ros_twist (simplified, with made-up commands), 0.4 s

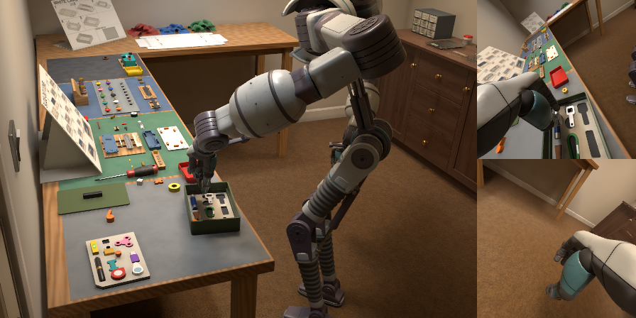R 74 -415 515, 0 -1 -100, 50 -86 1, 60, tips 21 18 153, 30 98 155, 6 98 154. L 223 636 916, 0 0 -100, -78 62 0, 0, tips 22 -43 154, 24 -73 155, 9 -54 93. Base. Camera -431 1791 1676, 38 -81 -45, -90 -43 2

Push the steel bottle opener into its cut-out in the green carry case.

right_twist: {linear: {x: 0.000, y: 0.000, z: 0.000}, angular: {x: 0.00, y: 0.00, z: 0.00}}
right_gripper: {position: 0.060}
right_thumb: {thumb_x: 0.000, thumb_y: 0.000, thumb_z: 0.000}
right_index: {index_x: 0.000, index_y: 0.000, index_z: 0.000}
right_middle: {middle_x: 0.000, middle_y: 0.000, middle_z: 0.000}
left_twist: {linear: {x: -0.002, y: -0.003, z: -0.074}, angular: {x: 0.00, y: 0.00, z: 0.06}}
left_gripper: {position: 0.001}
left_thumb: {thumb_x: 0.000, thumb_y: 0.000, thumb_z: 0.000}
left_index: {index_x: 0.000, index_y: 0.000, index_z: 0.000}
left_middle: {middle_x: 0.000, middle_y: 0.000, middle_z: 0.000}
cmd_vel: {linear: {x: 0.000, y: 0.000}, angular: {z: 0.000}}
